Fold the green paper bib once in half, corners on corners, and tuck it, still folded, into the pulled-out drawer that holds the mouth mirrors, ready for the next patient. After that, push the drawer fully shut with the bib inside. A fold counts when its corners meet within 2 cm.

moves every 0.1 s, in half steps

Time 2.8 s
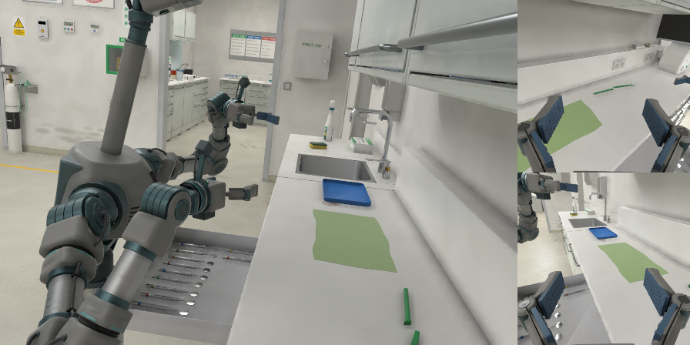C516 R494575466549508587587493451096e434631378 L510551552569508428428497430096e464607642

R498498500 L498498500
R496492501 L496492501
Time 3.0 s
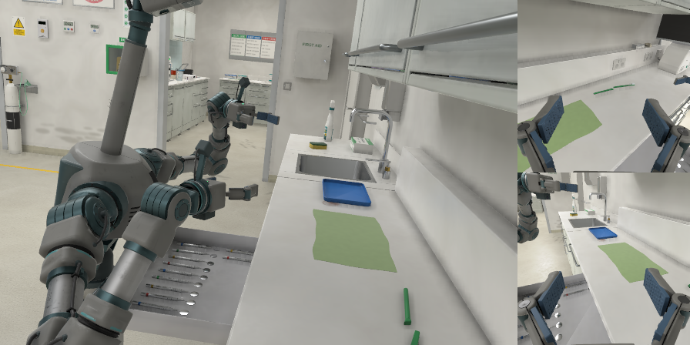C516 R494575466549508587587493451096e434631378 L510551552569508428428497430096e464607642

R494480501e496482499 L494478501500500498500e501488496
R494464499500500498500e492464500 L492462500e499474494
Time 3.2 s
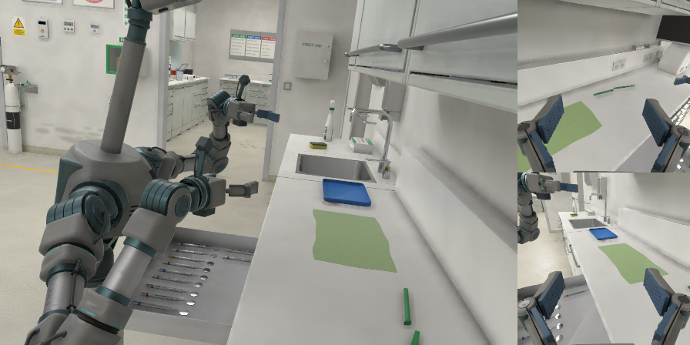C516 R494572466549507587587493451096e434629377 L510548552569507428428498430096e465606641

R492450500e492452500 L490450500e498462492
R494444499e495442497 L494444499e502458489
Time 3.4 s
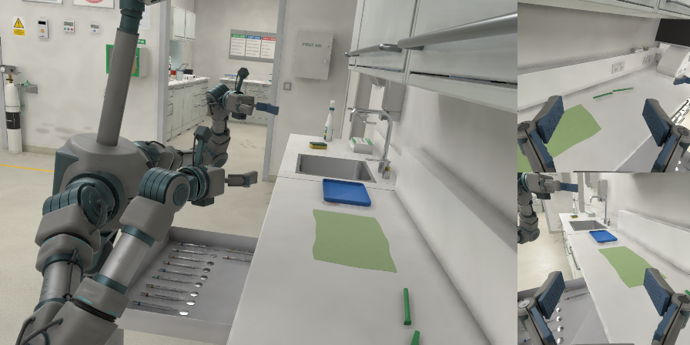C516 R493566466549507587587492451096e433623377 L509542552569507428428498430096e464601641

R498446500e495444497 L498446500e502456491
R500454500e496452499 L500454500e498462492
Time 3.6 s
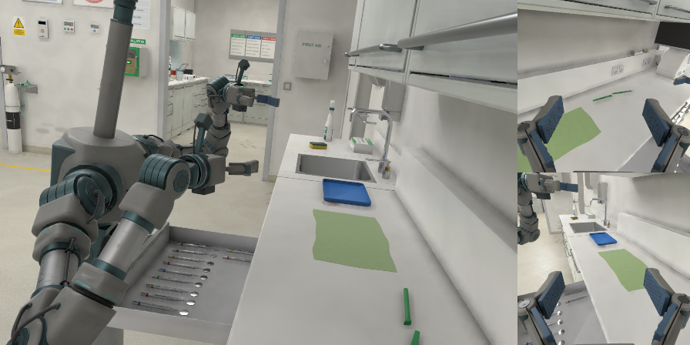C516 R493561466549507587587492451096e433617377 L509537552569507428428498430096e464596640

R498458500e494458501 L500458500e495466495
R498456500e494456501 L499456502e495464495
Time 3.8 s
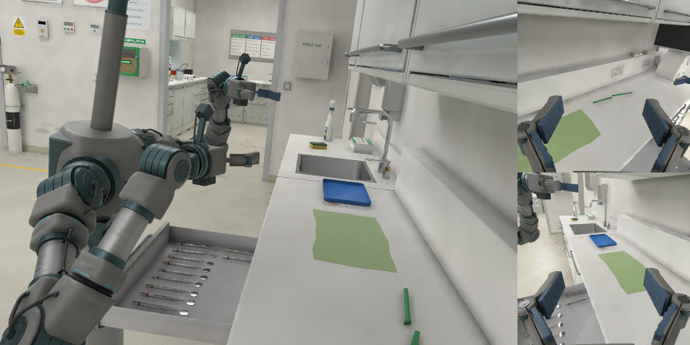C516 R493556466549507587587492451096e432612377 L509532552569507428428498430096e464592639

R498456500e494454501 L499456502e495462495
R500456500e494454501 L500456500e495462495
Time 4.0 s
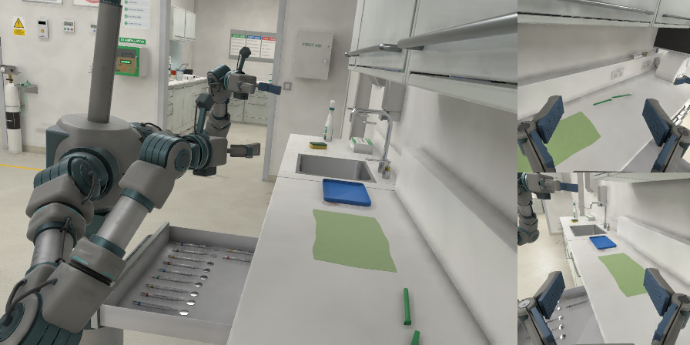C516 R493552466549507587587492451096e431607377 L509528552569507428428498430096e463588639

R500456500e494454501 L500456500e497460495
R500458500e494454499 L500458500e497462495
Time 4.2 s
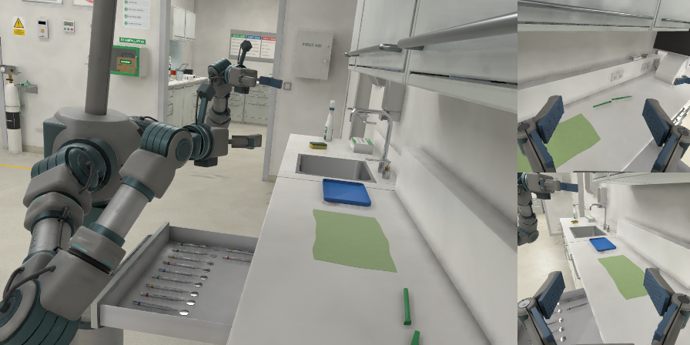C516 R493547466549507587587492451096e430602377 L509523552569507428428498430096e463583638

R500464500e492460500 L500466500e495468497
R500478500e490472502 L500478500e492478500
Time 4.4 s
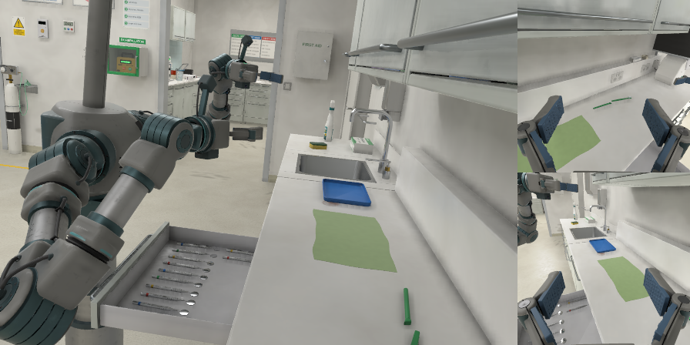C516 R494544466549507587587492451096e429597377 L510520552569507428428498430096e462579638

R500490500500500502500 L500492502500500502500e496492499
hold
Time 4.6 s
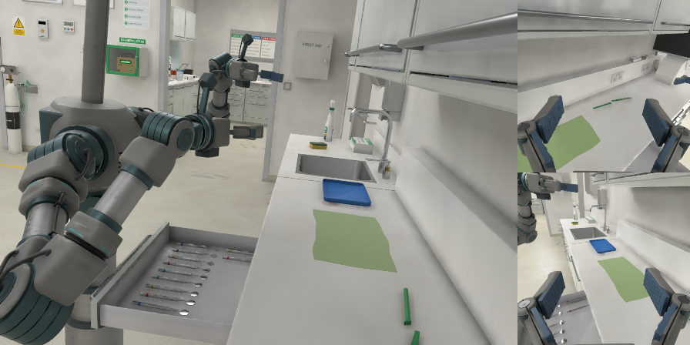C516 R494544466549508587587493452096e428596377 L510520552569508428428497430096e461578638

R498498500 L500498500500500500500
L498494500
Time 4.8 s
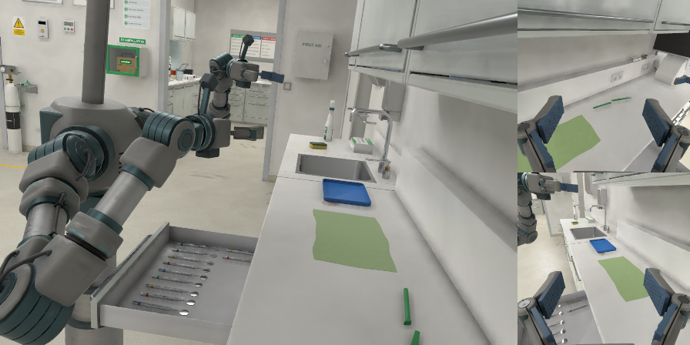C516 R494544466549508587587493451096e428596377 L510520552569508428428497430096e461579638

hold
B500501499
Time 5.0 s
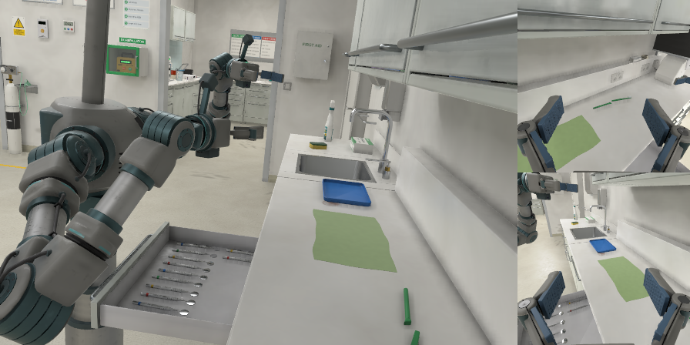C516 R494544466549508587587493451096e428596377 L510520552569508428428498430096e461578638

B499506494
B498515486
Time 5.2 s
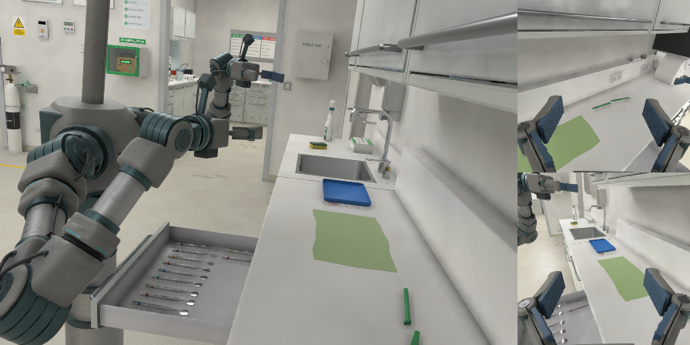C516 R493544465550507586587493450096e427596378 L510520551568508427427498431096e462578639

B497526477
B496536469
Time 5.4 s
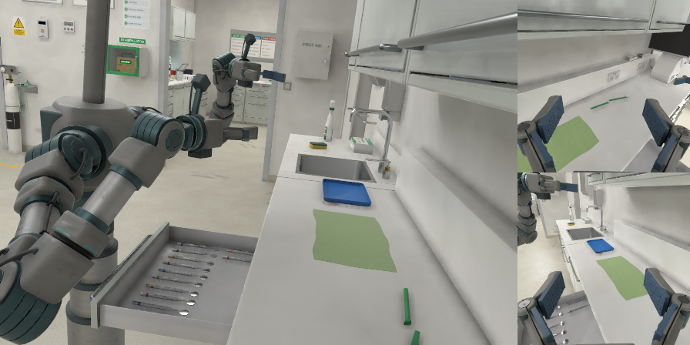C516 R490544466553507584585494447096e423595382 L511520552565508425425498434096e465579642

B495545462
B495551455
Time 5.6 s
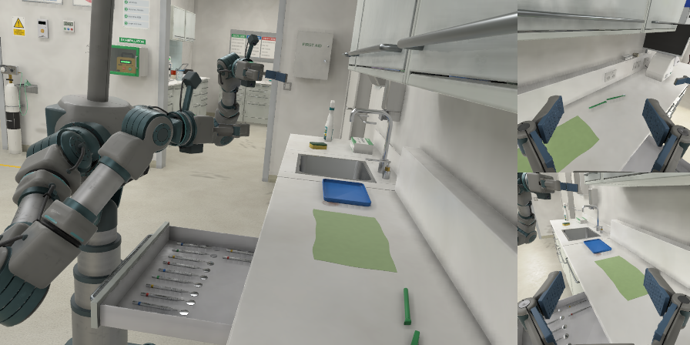C516 R486544473558507581581493442096e415594390 L512520557561508421421498439096e470579648

B495558448
B494561444
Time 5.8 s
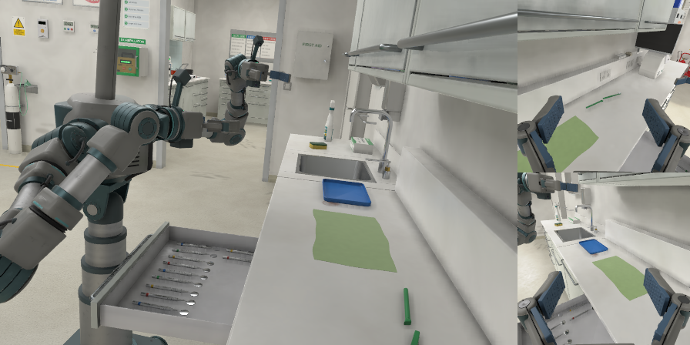C516 R482544479565508576576493436096e405594401 L515520561554507416416498445096e479579654

B494565441
B494567439
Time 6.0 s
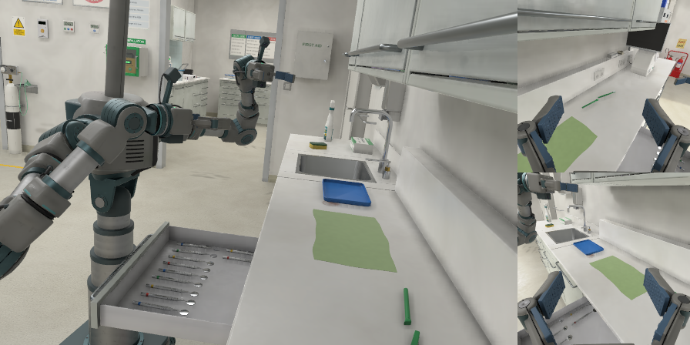C516 R477544486571508570570493429096e393595415 L517520565546508412412498453096e491579660

B494568439
B494568439
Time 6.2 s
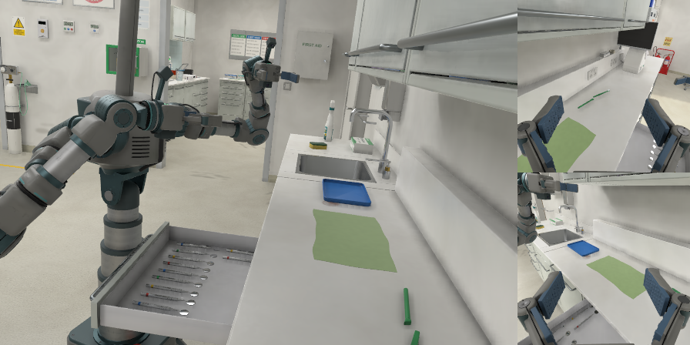C516 R474544494577508563563493423096e383595431 L521520568538508408408498462096e503579665

B495566441
B495563444
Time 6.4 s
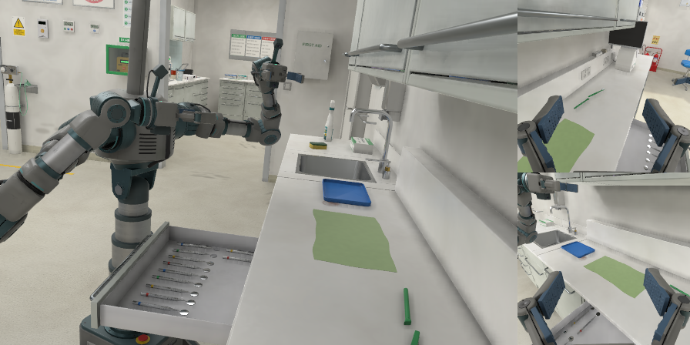C516 R471544502583508556556493418096e375595447 L524520572530507405405498470096e516578669

B495557448
B495550454
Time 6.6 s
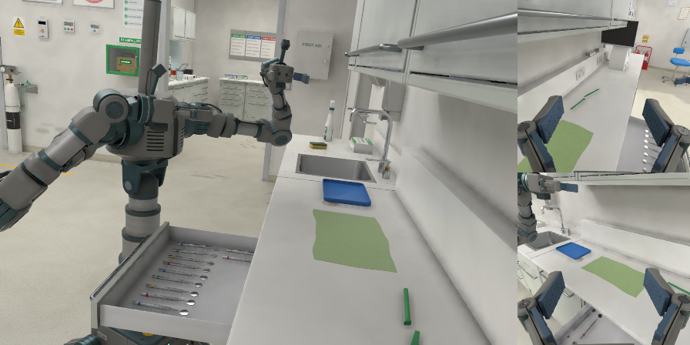C516 R469544509587508549550493414096e368596462 L528520575522507403403497477096e527578672

B495543461
B496535469
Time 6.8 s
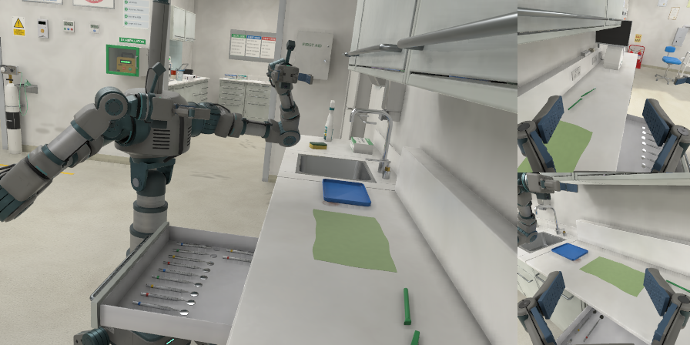C516 R468544514589508544545493411096e364596474 L530520577517507402402497483096e536578673

B497526477
B498516485
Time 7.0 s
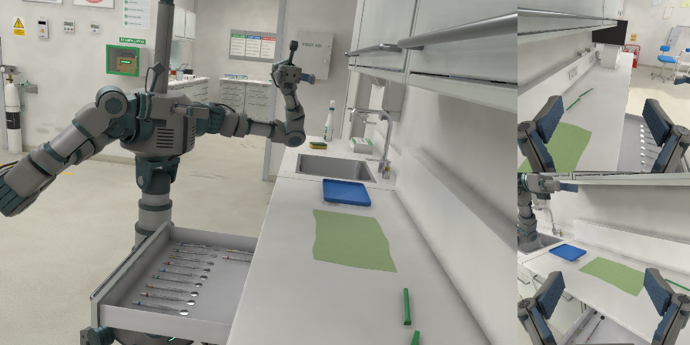C516 R468544517591508542542493410096e362596481 L532520577514507401401497486096e541578674

hold
hold
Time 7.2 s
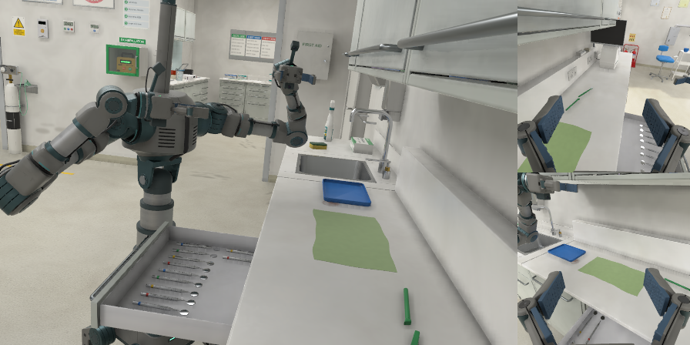C516 R468544517591508541542493409096e361596484 L532520577513507401401497486096e543578673

hold
hold
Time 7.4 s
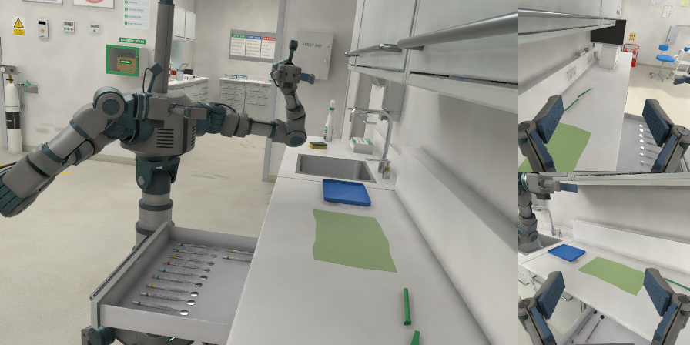C516 R466544515591507541542493409096e361596483 L530520575514508401401498486096e543578673

hold
hold
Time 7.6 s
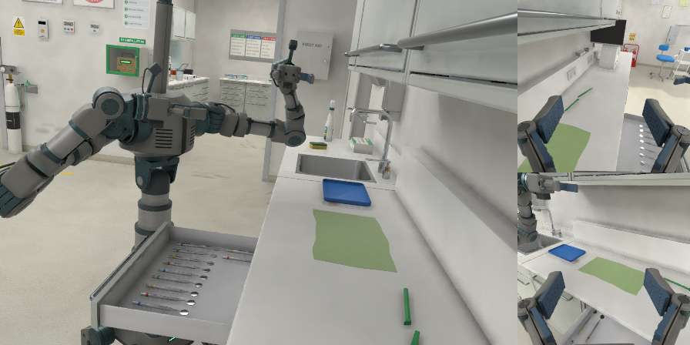C516 R467544516591507541542493409096e362596483 L531520576514508401401498486096e542578674

hold
hold
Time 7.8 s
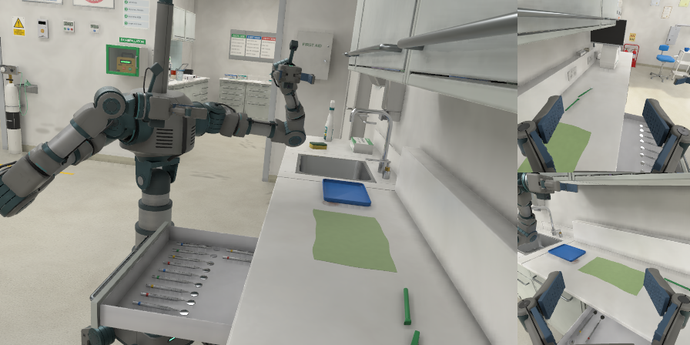C516 R467544516591508541542493409096e362596483 L531520576514507401401498486096e542578675

hold
hold
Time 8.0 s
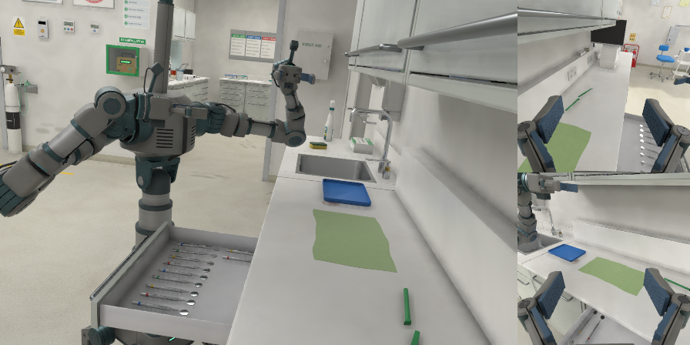C516 R467544516591508541542493409096e362596483 L531520576514507401401498486096e542578675

R528516514499504506496 L522524490505490505496
R560534526499508513492e530468478 L549550480513478511492
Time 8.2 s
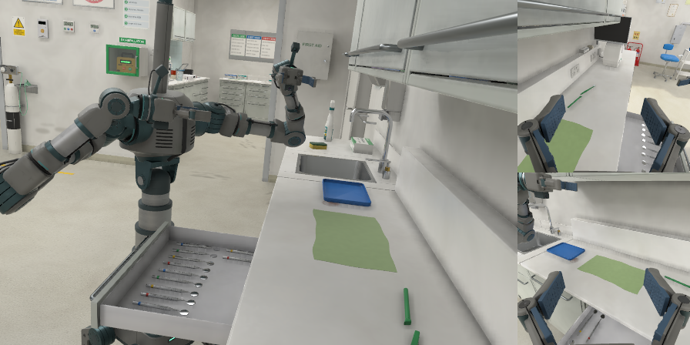C516 R471547518591511539540494409094e362594482 L534524575518511402402496481090e542579675

R575542529499510513500e558482477 L560562477515474513500
R576544531499512513494e580502480 L560562477515474513496
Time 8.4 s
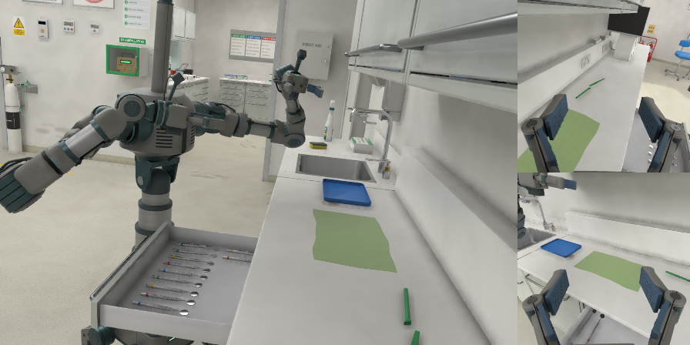C516 R480552521592515536537496407086e368591480 L541531572527518405405492471086e542580674

R574542531499512515500 L559562479515474513500
R572542532499512515496 L557560480515474513496
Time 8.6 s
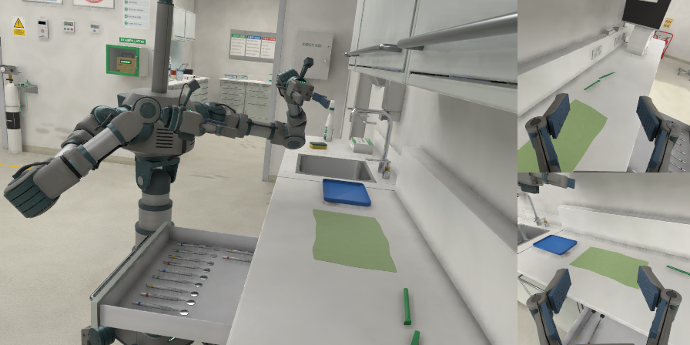C516 R487556524593520532533497406081e378593478 L548538570535524409408489462082e542581673

R574542531498512515500 L556560478515472513500
R574542531498512515496 L558560477515472513496
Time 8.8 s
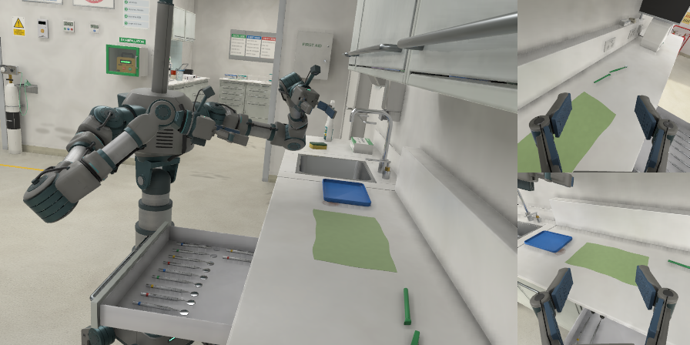C516 R496561527592526528529498404077e388595478 L554544567542531415413487452078e543582670

R574542531499512515500 L558560477515474511500
R572542532499512515496 L556560478513474511496
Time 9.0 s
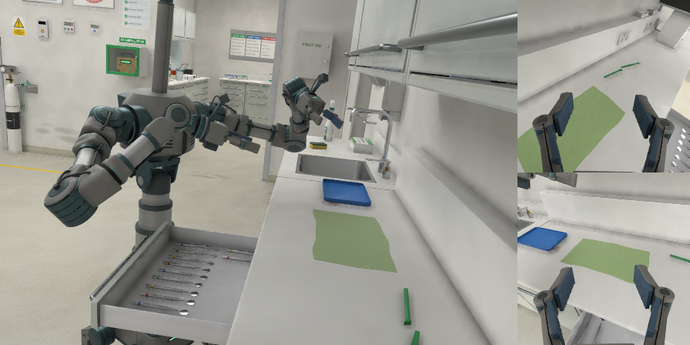C516 R504566530592531524525500403073e399596479 L561551565549538421419486443074e543583667

R572542532499512515500 L554560478514474513500
R573542529499510515496 L554558478515474513496
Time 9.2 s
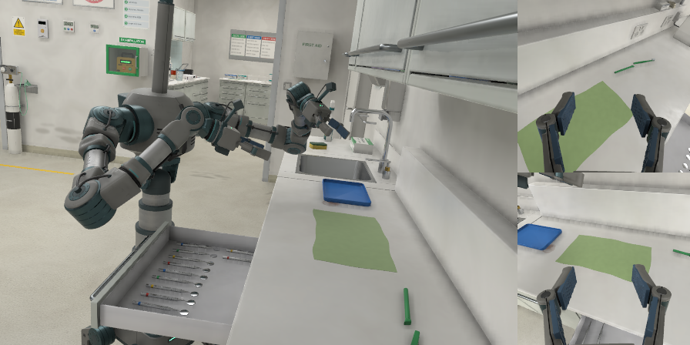C516 R512571534591536520521500402069e409598482 L567558562554544428425485435070e544584663

R573542529498510515500 L556558478515472513500
R571542530498512515496 L554558476515472511496
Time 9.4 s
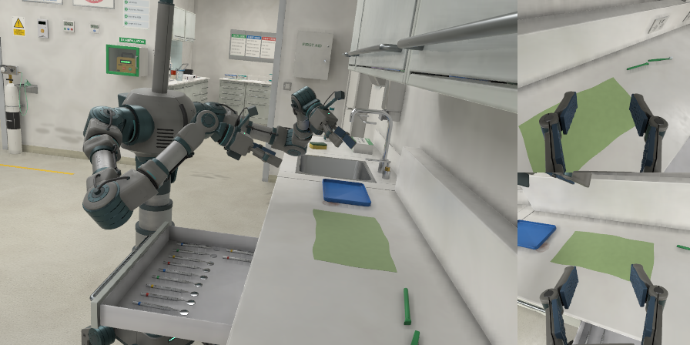C516 R520576537590541517518500402065e418599485 L574565560558551437433486427066e544585658

R571542530499512515500 L554560476515474511500
R571542530499512513500 L554558476515474511500
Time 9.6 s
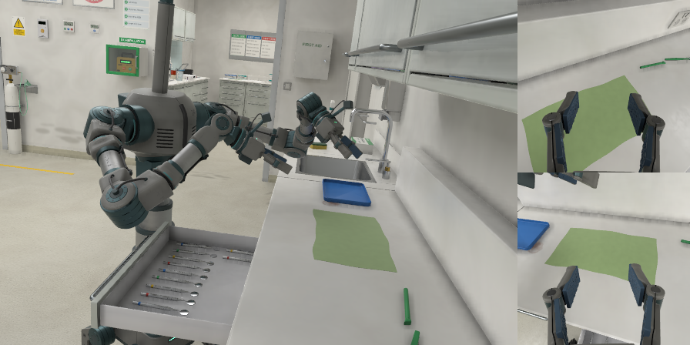C516 R528580540588546513514501401063e427599489 L580572557561557445441487420064e544585653

R571542530499512513500 L554558476515474513500
R572542532499512515500 L554558476515474513500
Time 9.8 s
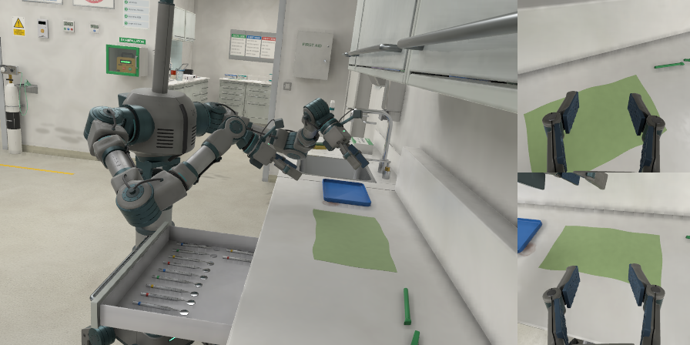C516 R536585543586551509509501400063e434600494 L587579555563563455450489414064e544586648

R572544532499512515500 L554558476515474513500
R571542530499510513500 L554556476515474511500
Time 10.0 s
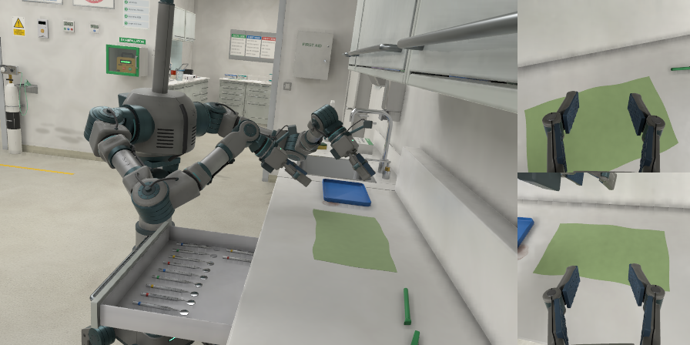C516 R544590546583555505505501400063e442599499 L593586553564569465459492409064e543585642

R569542528499510513500 L552556477513474511500
R564538527499510513500 L548552478513476511500
